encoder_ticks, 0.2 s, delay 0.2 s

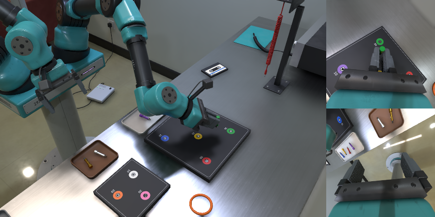R joints -10 13 133 -44 22 -110, 513 -232 1024, 34 12 -93, -38 -89 -26, 94. L joints -21 69 70 -92 62 -60, 863 24 922, 62 55 -56, 66 -75 0, 11. Camera 1122 -577 1543, -45 60 -66, 81 59 -2
1936,2191,3559,1550,2299,801,94,1812,2836,2847,1001,2753,1371,11

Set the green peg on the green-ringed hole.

1936,2191,3559,1550,2299,800,94,1833,2855,2800,1001,2738,1339,0
